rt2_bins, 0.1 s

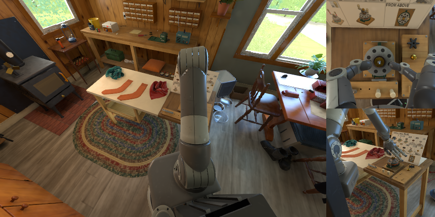R 638 -285 113, 30 -26 -92, -64 -77 0, 43, tips 0 -34 158, 30 123 158, 0 32 160, -30 123 159. Base. Camera 12 137 894, 59 -16 -79, -26 -97 0

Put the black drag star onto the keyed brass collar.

0 127 121 136 133 133 119 179 128 128 128 128 128 128 128 128 128 128 128 128 128 128 128
